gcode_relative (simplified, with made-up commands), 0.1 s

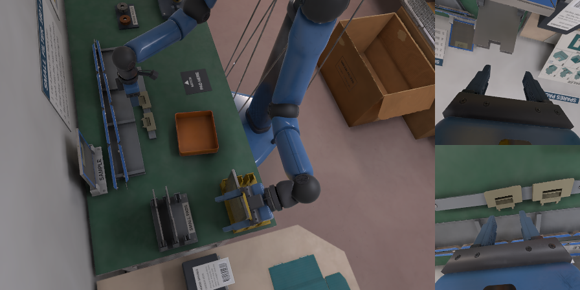R 562 11 54, 0 0 -100, 3 100 0, 50. L 432 573 259, 90 -10 -41, 9 99 -4, 70. Base. Camera 600 696 1082, -24 -35 -90, -93 35 12

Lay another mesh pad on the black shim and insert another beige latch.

T2 G91 G1 X24.2 Y-2.9 Z-2.0 A0.8 B1.9 C0.5 S70.2
